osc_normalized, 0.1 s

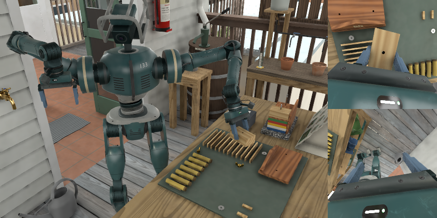R 351 -300 399, 0 0 -100, 0 -100 0, 110. L 398 465 165, 39 17 -91, 40 -92 0, 59. Base. Camera 1451 -75 920, -87 15 -47, 18 98 -3

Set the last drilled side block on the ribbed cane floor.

[0.000, 0.000, 0.000, 0.000, 0.000, 0.000, -1.00, -0.089, 0.114, 0.032, -0.002, 0.000, 0.036, 0.11, 0.000, 0.000, 0.000]
